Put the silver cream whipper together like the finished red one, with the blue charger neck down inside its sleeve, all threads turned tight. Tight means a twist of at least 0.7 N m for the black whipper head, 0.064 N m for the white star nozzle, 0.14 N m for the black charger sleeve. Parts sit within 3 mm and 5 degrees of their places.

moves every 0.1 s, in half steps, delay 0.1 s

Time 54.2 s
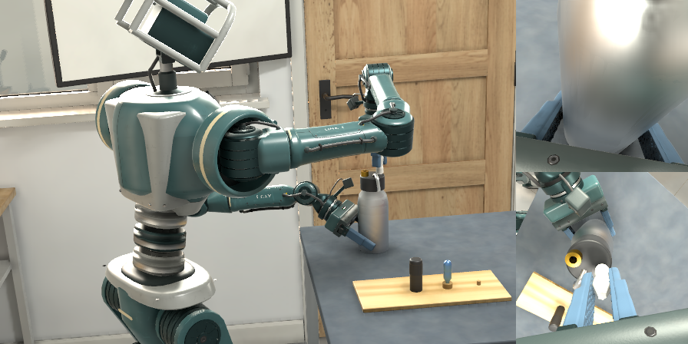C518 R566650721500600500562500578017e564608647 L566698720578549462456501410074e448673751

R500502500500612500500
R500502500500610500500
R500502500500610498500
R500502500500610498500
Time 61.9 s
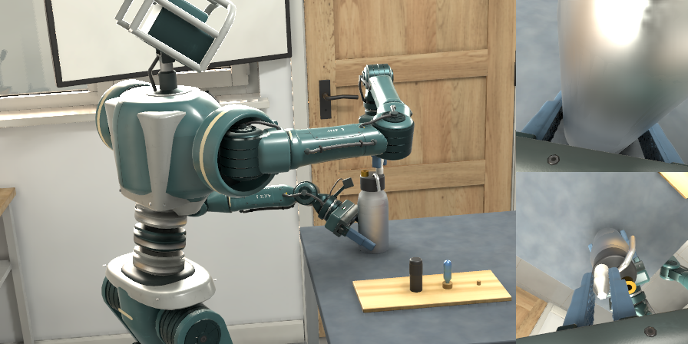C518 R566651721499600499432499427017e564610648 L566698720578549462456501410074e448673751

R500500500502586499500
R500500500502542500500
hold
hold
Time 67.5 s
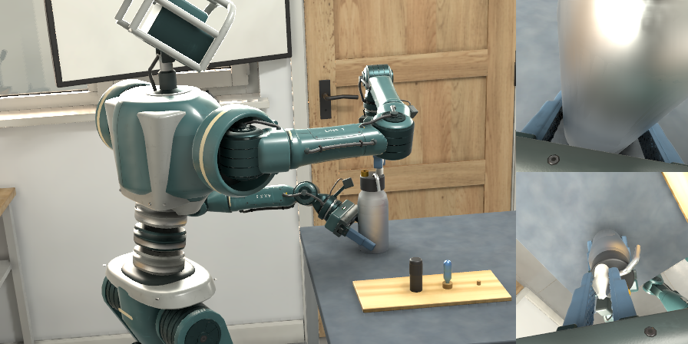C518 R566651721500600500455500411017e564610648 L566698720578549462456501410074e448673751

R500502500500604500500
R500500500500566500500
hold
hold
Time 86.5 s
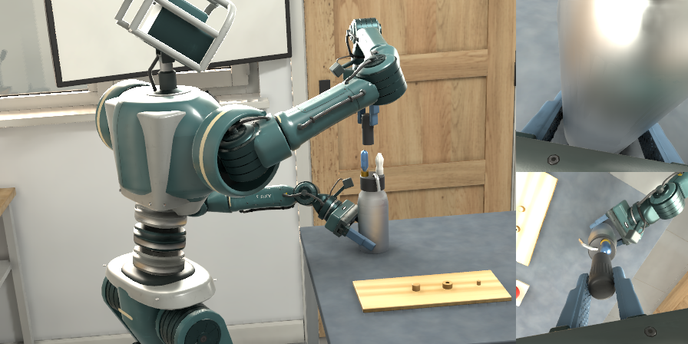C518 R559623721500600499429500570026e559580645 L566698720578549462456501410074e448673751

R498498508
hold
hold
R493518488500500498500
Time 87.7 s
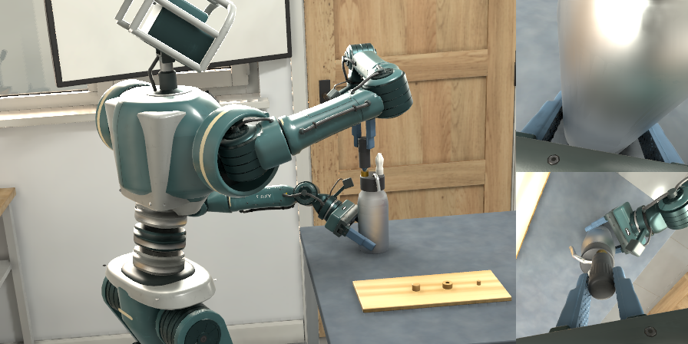C518 R557638720501600501426500567026e562587644 L566698720578549462456501410074e448673751

hold
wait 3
R502502499
R504504499
R502506500
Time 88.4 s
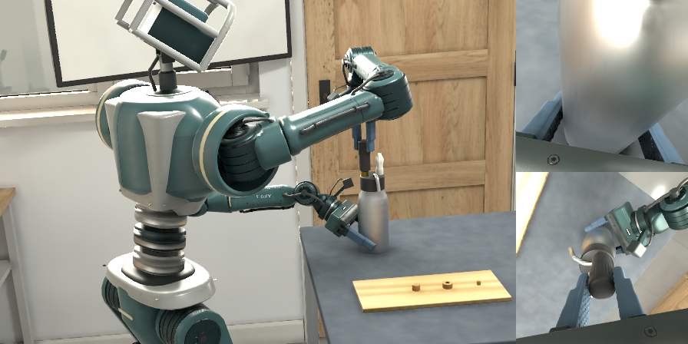C518 R557640720501600501426500567026e562588644 L566698720578549462456501410074e448673751

R500506500
R500508500
R500510500
R500500500
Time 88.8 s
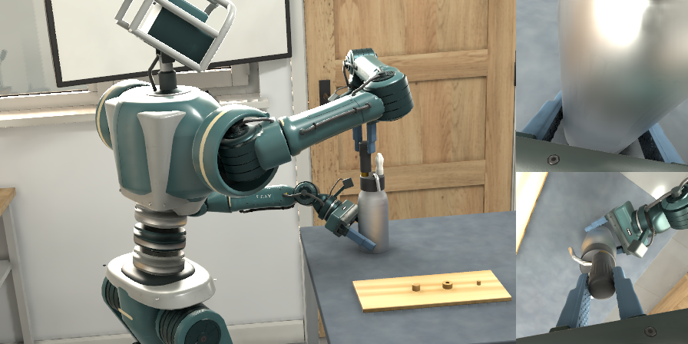C518 R557641720501600502426500567026e562588644 L566698720579549462456501410074e448673751

hold
hold
hold
hold
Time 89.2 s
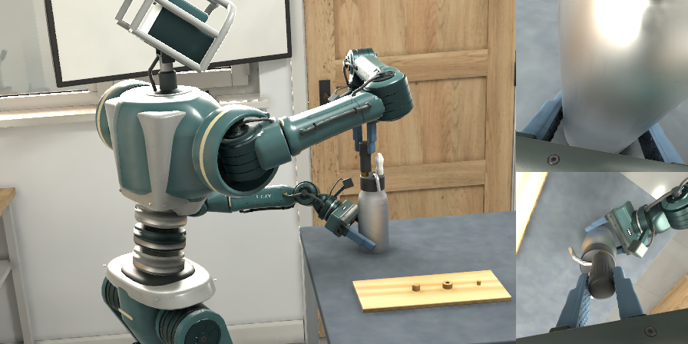C518 R557640720501600501426500567026e562588644 L566698720578549462456501410074e448673751

hold
hold
R500502500
R500504500
hold
R500506500
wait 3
R502504500
hold
R500504498
hold
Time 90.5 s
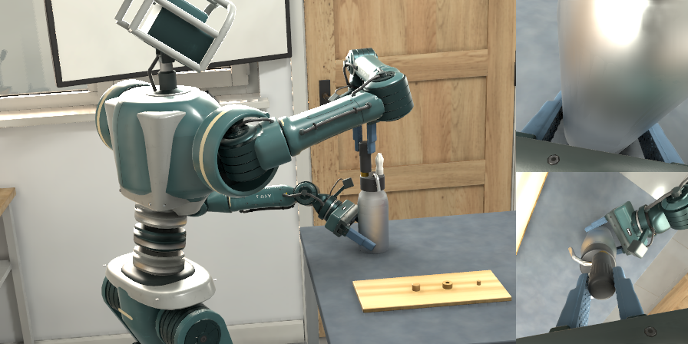C518 R557641720501600501426500567026e562589644 L566698720578549462456501410074e448673751

R499506498
R498504500
R498504501
hold
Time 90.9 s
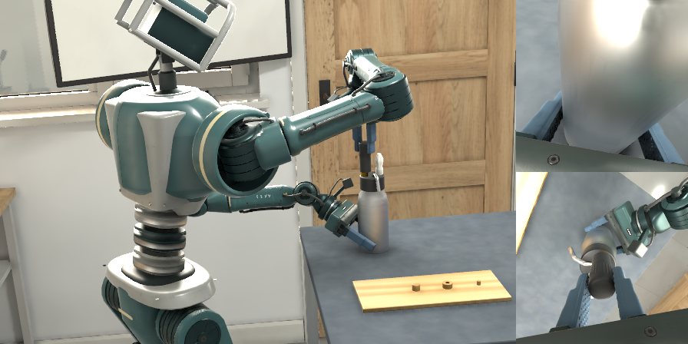C518 R557640720501600502426500567026e562588643 L566698720579549462456501410074e448673751

R500506502
R501506502
R501504502
R503504503
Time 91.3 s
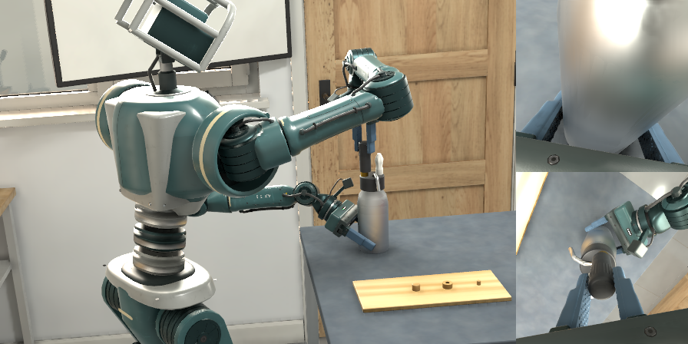C518 R557641720501600501426500567026e562588644 L566698720579549462456501410074e448673751

hold
R504506501
R504504499
R503504497
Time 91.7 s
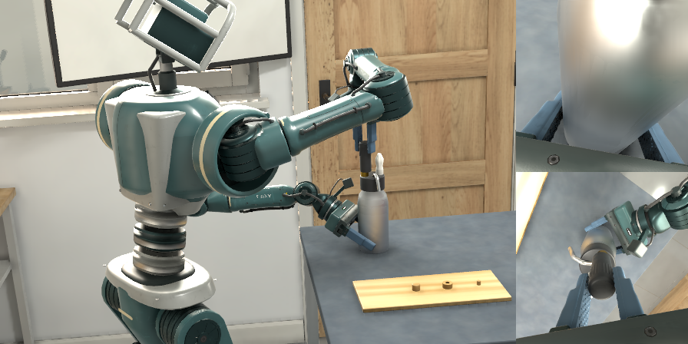C518 R557641720501600501426500567026e562589644 L566698720578549462456501410074e448673751

R503504495
R503506495
R503506495
R499506494
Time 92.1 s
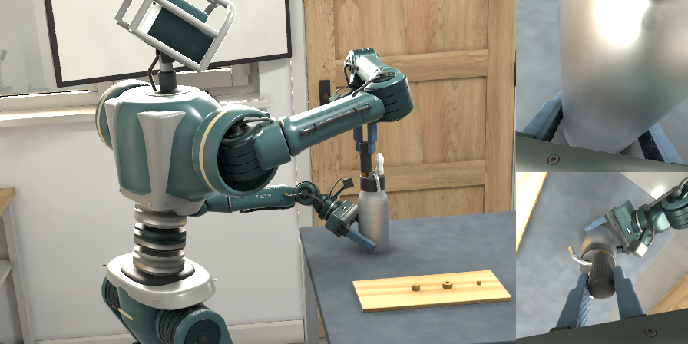C518 R558640720500600502426499567026e562589643 L566698720578549462456501410074e449673751

R499506496
R499506498
R499504498
R499506498
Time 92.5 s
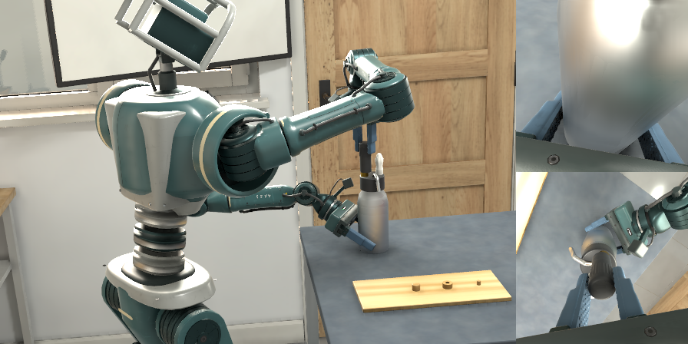C518 R557641719501600502426499567026e562589643 L566698720579549462456501410074e448673751

R498506500
R496504501
R497506503
R499506504
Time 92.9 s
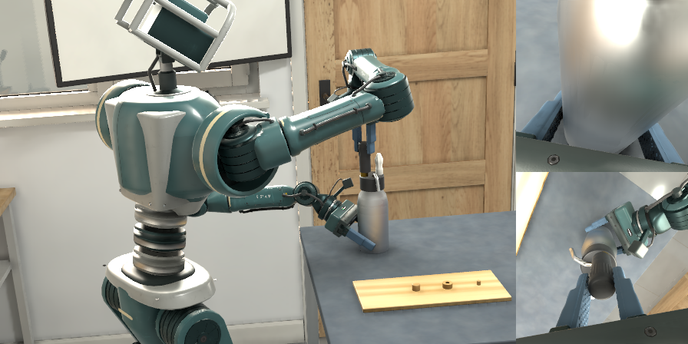C518 R557640719501600502426500567026e562589643 L566698720579549462456501410074e448673751

R499504504
R499504506
R501506506
R502502500
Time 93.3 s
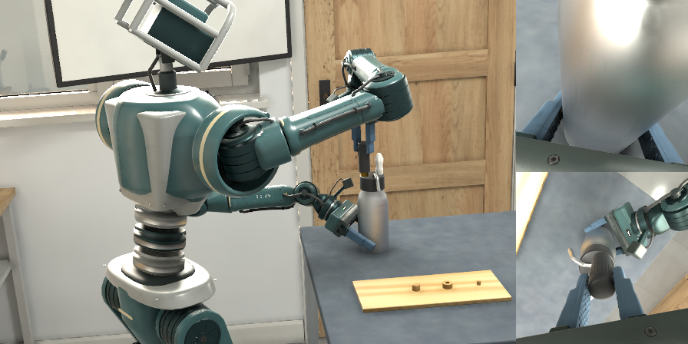C518 R557641720501600501426500567026e562589644 L566698720579549462456501410074e448673751

R500500498
R500502498
R500504500
R500506500
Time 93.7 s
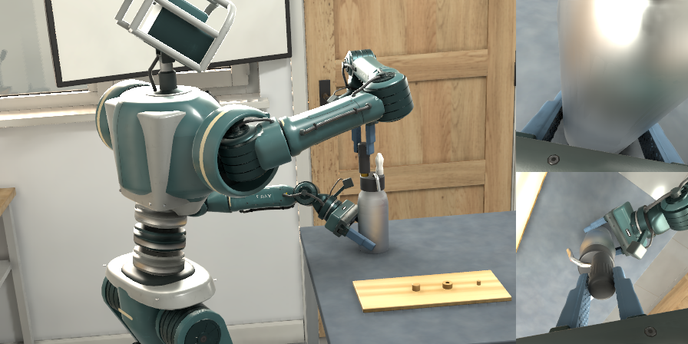C518 R557641720501600501426500567026e562589644 L566698720578549462456501410074e448673751

R500506500
R500506500
hold
R502508500
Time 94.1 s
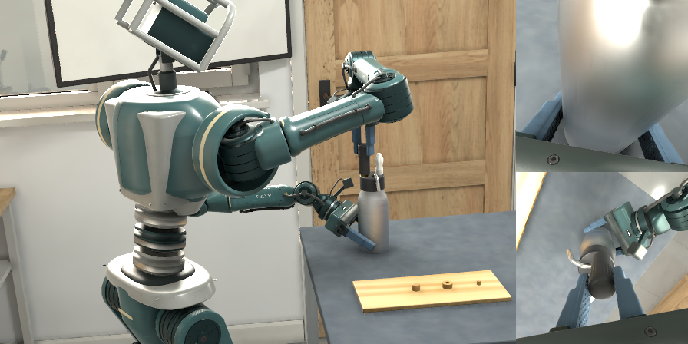C518 R557642720501600502426499567026e562589644 L566698720578549462456501410074e448673751

hold
R500506500
R500506500500502502500
hold
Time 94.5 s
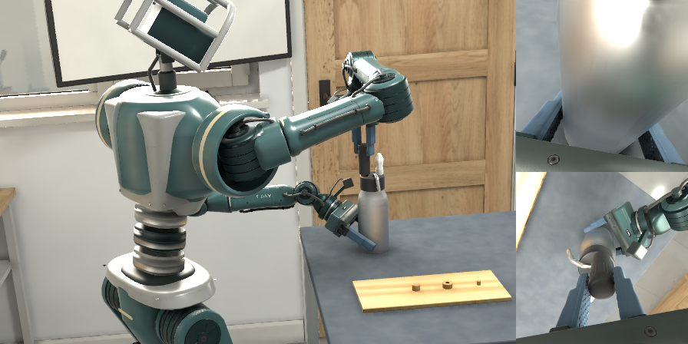C518 R557642720501600502426499567026e562589644 L566698720578549462456501410074e449673751

R500500500500500500500
hold
hold
hold
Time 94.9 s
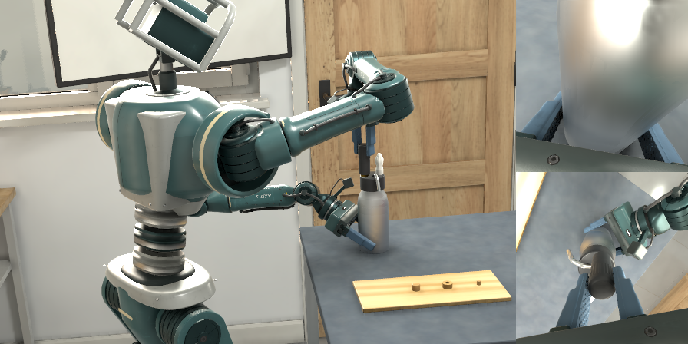C518 R557642720500600502426499568026e562589644 L566698720578549462456501410074e448673751

hold
R500500500500506500500
R500500500500542500500
R500502500500582500500
R500502498500600500500
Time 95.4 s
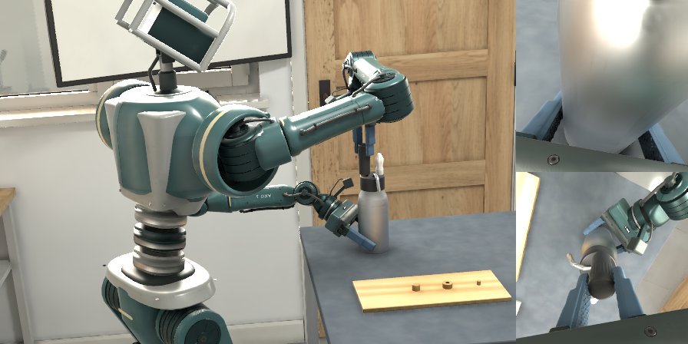C518 R557642720501600501443499582026e562589644 L566698720578549462456501410074e449673751

R499502498500604500500
R499502498500604500500e494480501
R498502500500604500500
R498502500500604500500
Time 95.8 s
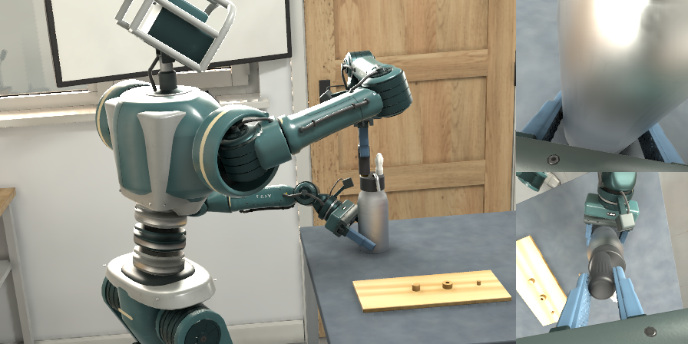C518 R557642720502600500507500600026e561586644 L566698720578549462456501410074e448673751

R498502500500606500500
R498502500500606500500
R496502499502604500500
R496502499502604500500e494484501
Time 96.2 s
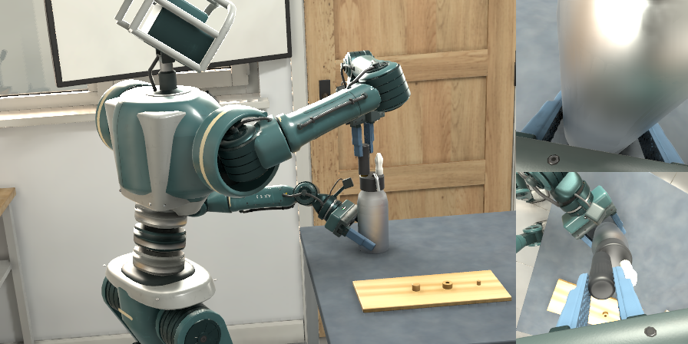C518 R556642719502600498582500558026e560584645 L566698720579549462456501410074e448673751

R498502501501604502500
R497502503501604502500
R498502501500604502500
R498502501500604502500
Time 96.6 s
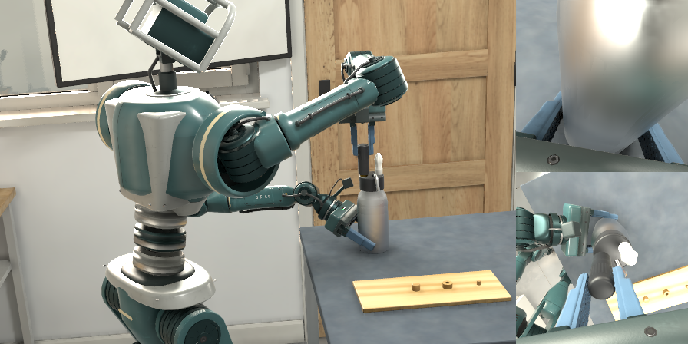C518 R556642720500600498599500483026e559581645 L566698720579548462456501410074e448673751

R497502503502604500500e493482502
R497500503502604500500
R499500504501604502500
R501500504501604502500
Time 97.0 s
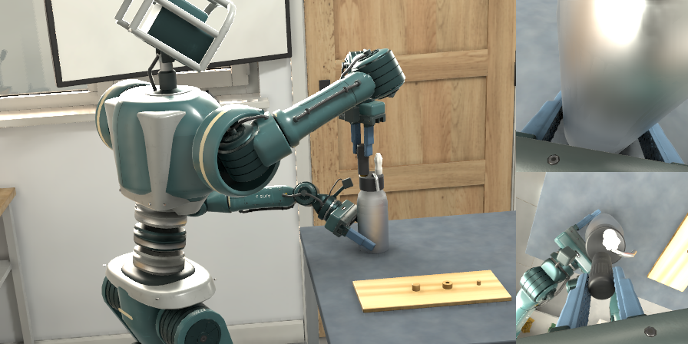C518 R556642720499600498558499419026e558577646 L566698720579548462456501410074e448673751

R499500504502604500500e490480500
R499500504502606500500
R501500504502606500500
R501500502502604500500
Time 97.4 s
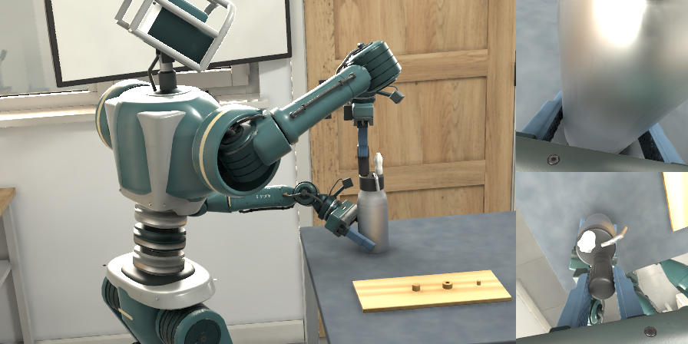C518 R556642720498600499483499401026e556574646 L566698720579548462456500410074e448673751

R501500502502604500500e485476501
R501500502502604500500
R501500502502596500500
R501500502502560500500
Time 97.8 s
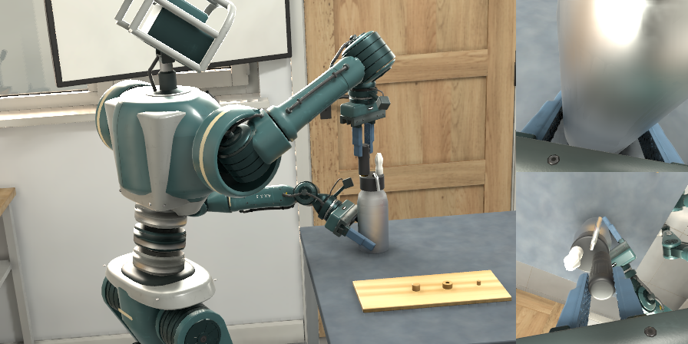C518 R556643720498600500424499434026e553569646 L566698720578549462456500410074e448673751

R501500502502522500500
hold
hold
R502500500502500499510
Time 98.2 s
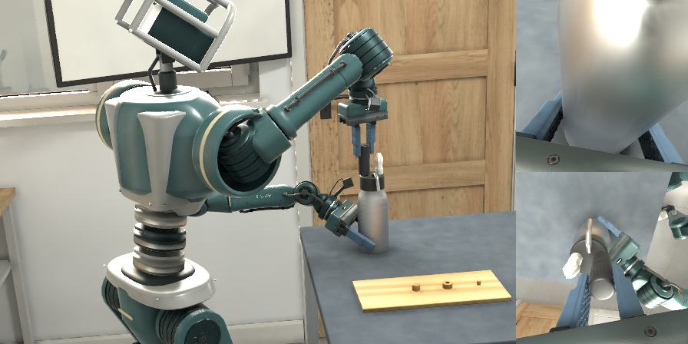C518 R556643720498600501410499457026e552567647 L566698720578549462456500410074e448673751

hold
R500500500500500500500
hold
R500500500500492500500
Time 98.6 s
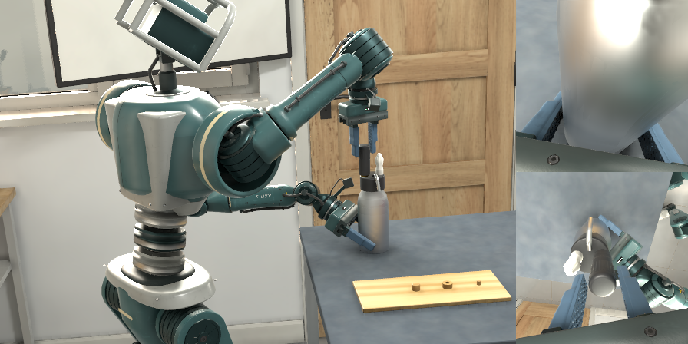C518 R556642721499600502409499457036e552567647 L566698720578549462456501410074e449673751

R500500498499452498500
R499502496497412497500
R499502496497394497500
R499500498499390498500
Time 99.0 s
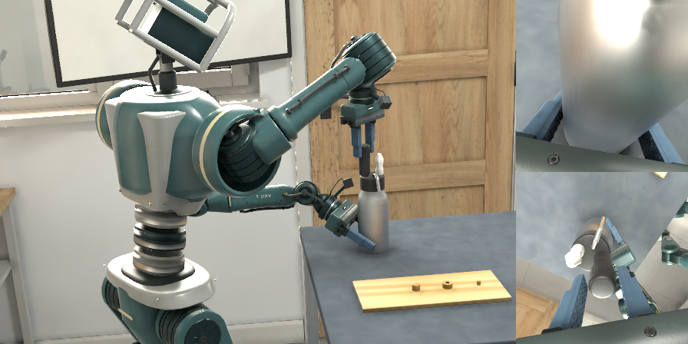C518 R556643720499600500437500423036e553569646 L566698720578549462456501410074e449673751

R500500500500388500500e511518497
R500500500500388500500
R500500500498390500500
R500502500498390500500
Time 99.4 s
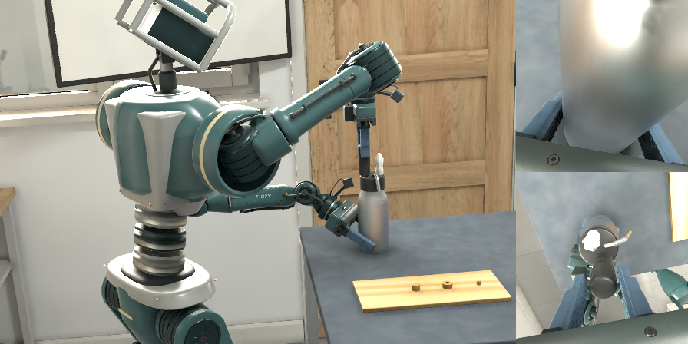C518 R556642720500600500515500401036e556574645 L566698720578549462456501410074e449673751

R500500500500390500500
R500500500500390500500
R500500500500388500500e507514498
R500500500500388500500
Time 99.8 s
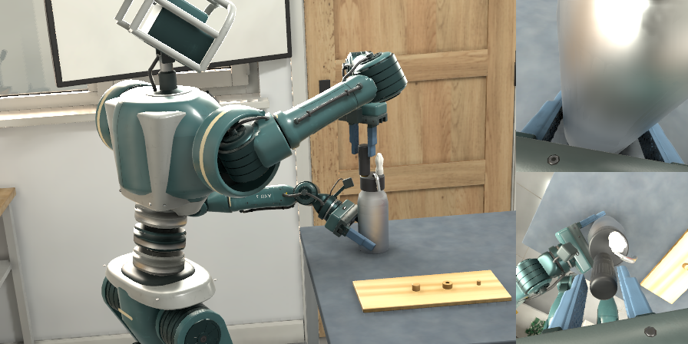C518 R556643720499600500583500444036e558579645 L566698720578549462456501410074e448673751

R500500500500390500500
R500502500500390500500
R500500500500390500500
R500500500500388500500e504510501
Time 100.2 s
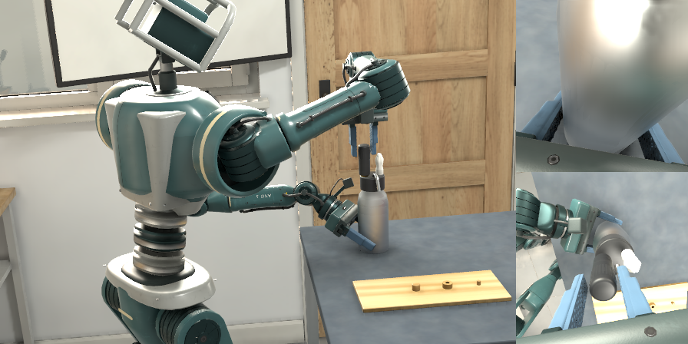C518 R556643720499600500597501524036e560583644 L566698720578549462456501410074e449673751

R500502500500388500500
R500500502500390498500
R500500500498390500500
R500500500498388500500
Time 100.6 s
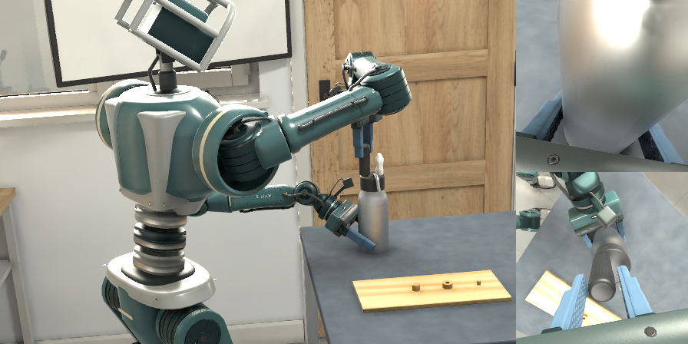C518 R556642720500600500547500588036e561585644 L566698720578549462456501410074e449673751

R500500500500388500500e502508499
R500502500500398500485
R500500500500436500500
hold
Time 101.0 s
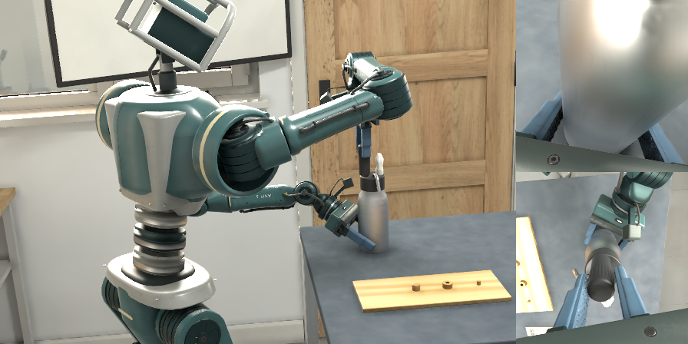C518 R556643720500600500473500596027e562588644 L566698720578549462456500410074e449673751

R500500500500496500500
R500500500500508500500
R500500500500546500493
R500500500500588500500
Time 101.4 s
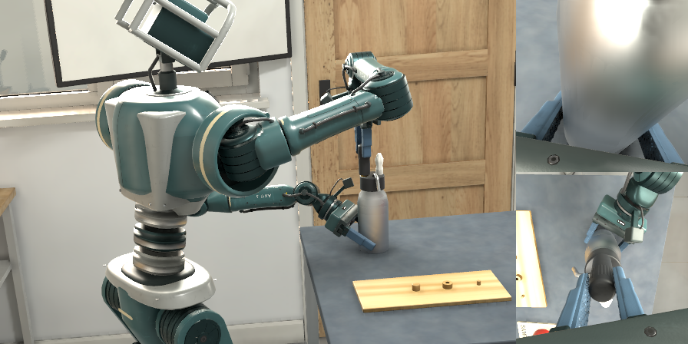C518 R556643720500600500471500596027e562588644 L566698720578549462456500410074e448673751

R500500502500608500500
R500500502500610500500e494482501
R500500500500610500500
R500500500502612500500
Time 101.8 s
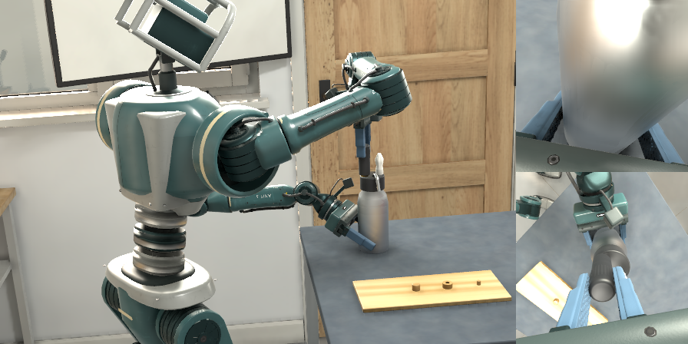C518 R556643720500600500542500591026e561586645 L566698720578549462456501410074e448673751

R500500500502612500500
R500500500502610500500
R500500502502610500500e494480501
R500500502502612500500
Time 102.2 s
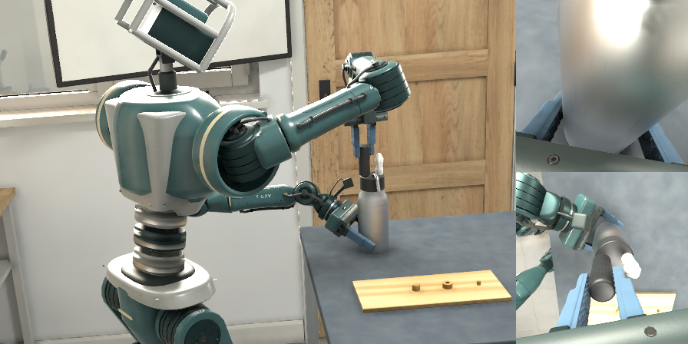C518 R556643720500600500598500520026e560583644 L566698720578549462456501410074e448673751

R498500500502612500500
R498500500502610500500
R500500500502610500500e492480500
R500500502502612500500
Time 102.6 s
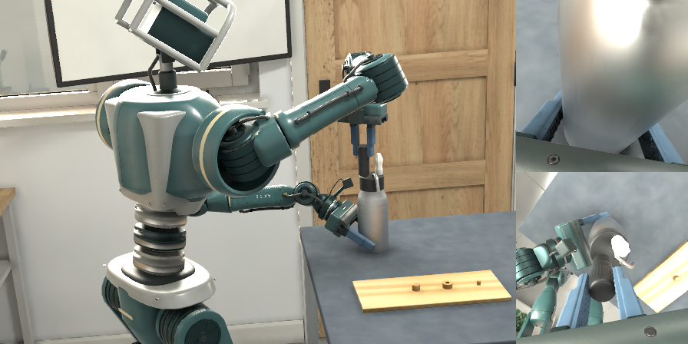C518 R556643720500600500581500441026e559580645 L566698720579549462456501410074e448673751

R500498502502612500500
R500498502502610500500
R500498502504610501500e487478501
R500498502504612501500
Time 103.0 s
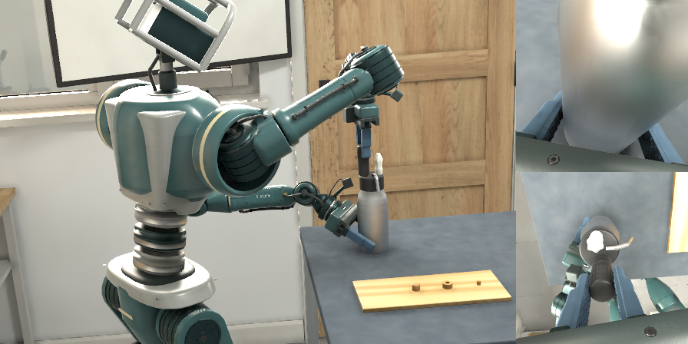C518 R556643720500600499511499401026e557575646 L566698720579549462456501410074e448673751

R500498502502612500500
R500498502502610500500
R500498502502610500500
R500498502502604500500
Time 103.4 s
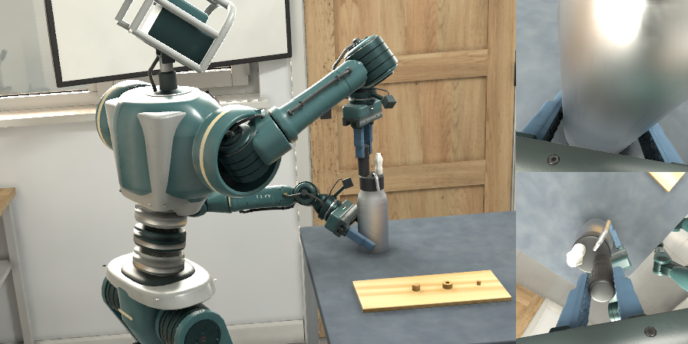C518 R556643720500600499433499425026e554571646 L566698720579549462456500410074e448673751

R500498502502566499500e487480503
R500498502502524499504
hold
hold
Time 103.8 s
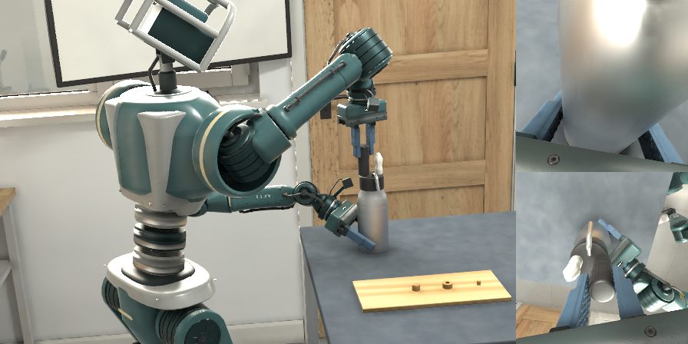C518 R556643720500600499410499457026e552567647 L566698720579548462456500410074e448673751

hold
hold
R500498502502500500510
hold
hold
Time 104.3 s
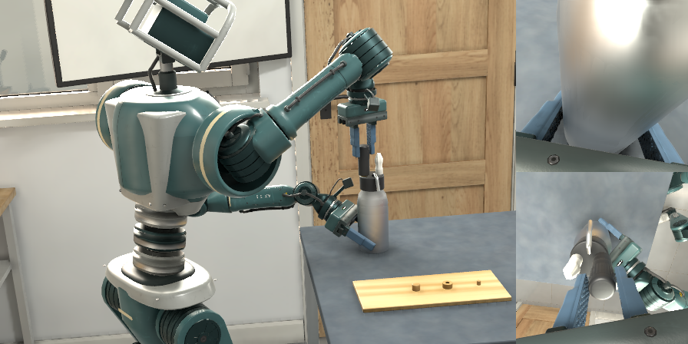C518 R556643720499600500410499457035e552567647 L566698720578549462456501410074e448673751

R500502498
R500500498500474500500
R500500498500430500500
R500502500500400498500
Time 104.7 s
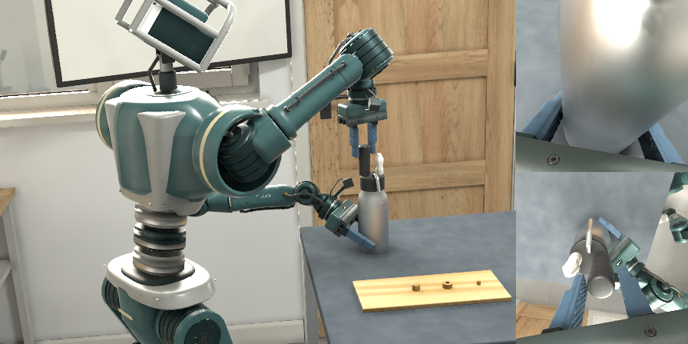C518 R556643720499600500413499451036e552568647 L566698720578549462456501410074e449673751

R500502500499390498500
R500500500498390500500
R500500500500390500500e511518497
R500500500500390500500
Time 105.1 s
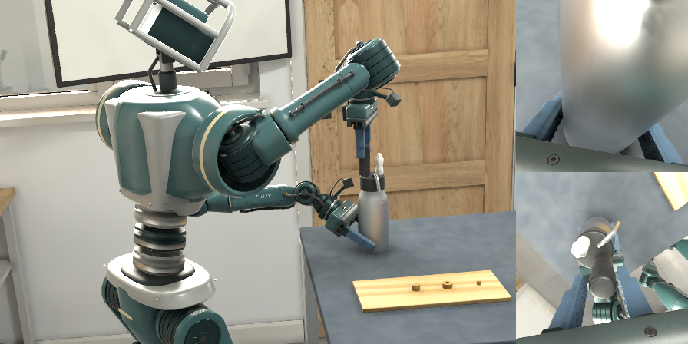C518 R556643720500600500473500404036e555573646 L566698720578549462456501410074e449673751

R498500500498390500500
R500500500500388500500
R500502500500388500500
R500500498500390500500e507514498
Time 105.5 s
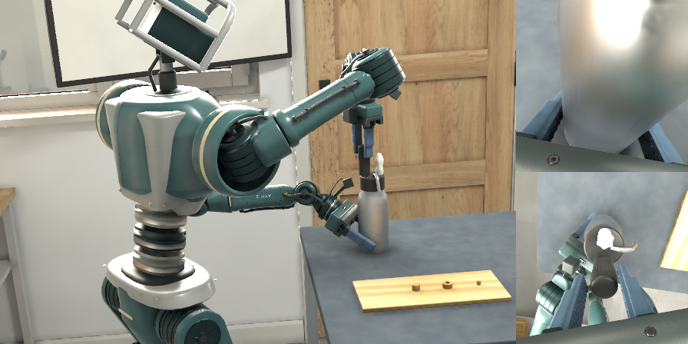C518 R556643720499600500554500416036e558577645 L566698720578549462456501410074e449673751

R500500500500390500500
R500500500500390500500
R500502500500388498500
R500500500500388500500
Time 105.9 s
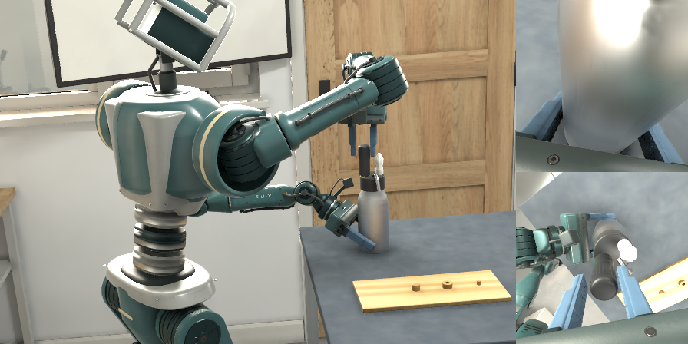C518 R556643720499600500598501483036e560581645 L566698720578549462456501410074e449673751

R500500500498390500500e504510501
R500500500498390500500
R500500500500388500500
R500500500500390500500
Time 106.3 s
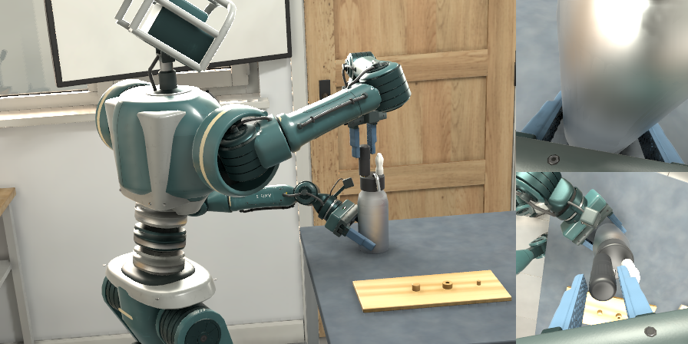C518 R556643720500600500579500562036e561584645 L566698720578549462456501410074e449672751

R500502500500390500500
R500500500500388500500e502508500
R500500500500388500500
R500500500500414500500
